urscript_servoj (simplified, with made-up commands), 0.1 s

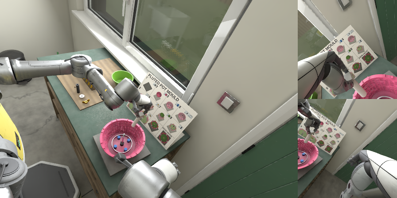R joints 59 125 -51 114 -69 55 -167, 449 -463 333, 0 0 -100, 100 0 0, 104, tips 9 -10 133, 25 112 135, 6 113 135, -11 113 131. L joints 86 14 -64 93 49 -98 84, 642 -162 222, -1 1 -100, -100 8 1, 10, tips 16 -32 134, 16 -68 135, 7 -48 68, -11 -47 60. Torso joints 656. Base. Camera 237 -513 867, 55 46 -70, 77 -60 22
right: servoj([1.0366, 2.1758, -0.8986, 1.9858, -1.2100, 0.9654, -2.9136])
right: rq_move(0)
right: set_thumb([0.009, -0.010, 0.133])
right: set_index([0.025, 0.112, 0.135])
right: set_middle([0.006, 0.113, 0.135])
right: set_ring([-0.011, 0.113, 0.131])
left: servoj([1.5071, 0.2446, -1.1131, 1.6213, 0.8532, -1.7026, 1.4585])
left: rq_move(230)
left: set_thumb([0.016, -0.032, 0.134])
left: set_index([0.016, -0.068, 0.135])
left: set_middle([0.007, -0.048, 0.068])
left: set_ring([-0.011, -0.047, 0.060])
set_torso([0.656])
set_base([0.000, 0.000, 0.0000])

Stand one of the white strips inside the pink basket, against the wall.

right: servoj([1.0483, 2.1695, -0.8899, 1.9794, -1.2106, 0.9861, -2.9091])
right: set_middle([0.007, 0.113, 0.135])
left: servoj([1.5381, 0.2050, -1.2084, 1.5533, 0.8603, -1.6034, 1.5093])
left: rq_move(255)
left: set_thumb([0.019, -0.068, 0.118])
left: set_index([0.023, -0.034, 0.119])
set_torso([0.651])
